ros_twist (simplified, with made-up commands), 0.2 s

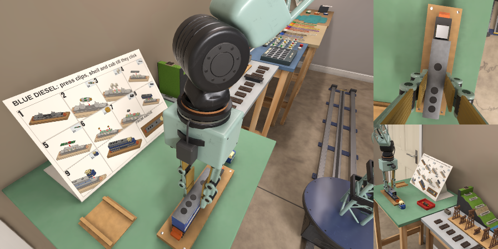R 771 -609 70, 0 0 -100, 0 100 0, 33. Camera 1024 -483 505, -66 -42 -62, -54 84 1

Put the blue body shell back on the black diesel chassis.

twist: {linear: {x: -0.004, y: 0.002, z: -0.023}, angular: {x: 0.00, y: 0.00, z: 0.00}}
gripper: {position: 0.026}
